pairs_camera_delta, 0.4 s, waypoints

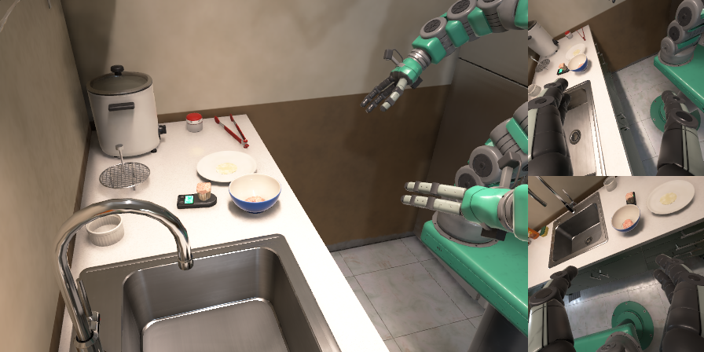R 302 -189 1110, -68 73 7, -10 -19 98, 110, tips 0 -64 146, 12 63 147, -12 63 147. L 314 52 696, -15 3 99, 94 31 13, 126, tips 0 75 145, 12 -74 147, -12 -74 147. Camera 718, 1 -85 -53

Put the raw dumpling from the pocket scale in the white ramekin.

R: position x=-80 y=+30 z=+7 rotation rx=+4.1 ry=+0.4 rz=+0.1 grip=-27 thumb thumb_x=+0 thumb_y=+11 thumb_z=+0 index index_x=+0 index_y=-18 index_z=+0 middle middle_x=+0 middle_y=-18 middle_z=+0 | L: position x=+0 y=+0 z=+0
